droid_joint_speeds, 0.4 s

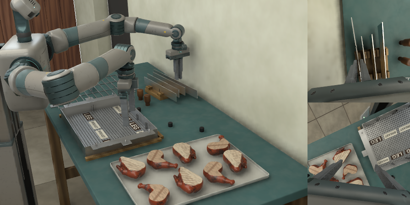R joints 115 61 -104 121 -76 91 -110, 497 -328 200, 0 0 -100, 19 98 0, 128. L joints 97 32 -108 56 -77 82 -41, 775 351 93, 0 0 -100, -89 -46 0, 12. Torso joints 770. Base. Camera 529 -1867 929, 4 91 -40, 100 -7 -5

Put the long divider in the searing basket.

[0.00, 0.00, 0.00, -0.01, 0.00, 0.00, -0.01, 0.00, -0.04, 0.17, -0.01, 0.13, -0.05, -0.07, -0.04, 0.91, 0.000, 0.000, 0.000, 0.000]
